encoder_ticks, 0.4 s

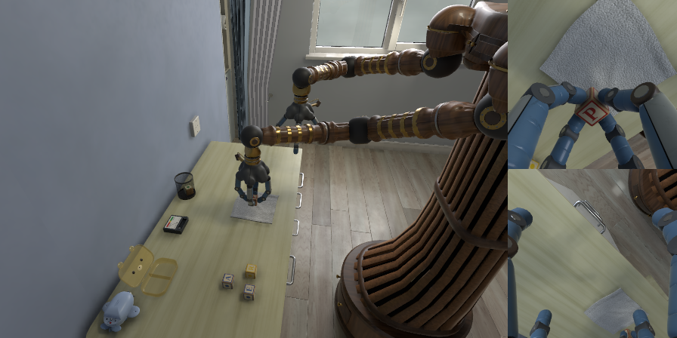R joints 55 74 -90 119 76 -98 -26, 585 -220 939, 0 0 -100, 0 100 0, 195, tips 0 -110 179, 109 0 179, 0 109 179, -109 0 179. L joints -54 60 80 85 -60 -96 63, 732 101 823, 0 1 -100, 0 -100 -1, 28, tips 0 24 179, 25 0 178, 0 -24 179, -23 0 179. Torso joints 323. Camera 543 968 1588, 17 -80 -57, -98 -20 -2
2669,2893,1025,3406,2913,936,1750,195,0,-110,179,109,0,179,0,109,179,-109,0,179,1433,2735,2959,3015,1368,957,2765,28,0,24,179,25,0,178,0,-24,179,-23,0,179,323

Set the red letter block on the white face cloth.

2669,2893,1024,3406,2913,936,1751,195,0,-110,179,109,0,179,0,109,179,-109,0,179,1419,2726,2980,2942,1382,1016,2832,14,0,12,173,8,0,170,0,-6,170,-5,0,169,323
